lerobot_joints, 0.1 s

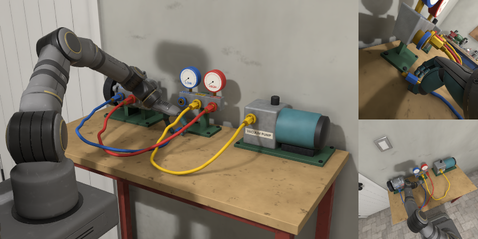R joints -38 53 -32 78 -24 56 122, 589 21 15, 23 -10 -97, 6 -99 11, 29, tips 13 18 104, 18 60 105, 4 60 105. Torso joints 486. Base. Camera -439 -690 513, 77 53 -35, 56 -83 -2
{"j1.pos": -38.1, "j2.pos": 52.9, "j3.pos": -32.3, "j4.pos": 77.8, "j5.pos": -24.3, "j6.pos": 55.9, "j7.pos": 121.5, "grip.pos": 36, "thumb_x.pos": 12.8, "thumb_y.pos": 18.5, "thumb_z.pos": 104.5, "index_x.pos": 17.6, "index_y.pos": 60.4, "index_z.pos": 105.5, "middle_x.pos": 3.6, "middle_y.pos": 60.3, "middle_z.pos": 105.0, "t1.pos": 486.4, "forward.pos": 0.0, "left.pos": 0.0, "turn_left.pos": 0.0}

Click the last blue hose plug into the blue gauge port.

{"j1.pos": -38.1, "j2.pos": 53.1, "j3.pos": -32.3, "j4.pos": 77.8, "j5.pos": -24.2, "j6.pos": 55.8, "j7.pos": 121.6, "grip.pos": 25, "thumb_x.pos": 12.8, "thumb_y.pos": 23.5, "thumb_z.pos": 104.5, "index_x.pos": 17.6, "index_y.pos": 54.4, "index_z.pos": 105.5, "middle_x.pos": 3.6, "middle_y.pos": 56.3, "middle_z.pos": 105.0, "t1.pos": 486.2, "forward.pos": 0.1, "left.pos": 0.0, "turn_left.pos": 0.0}
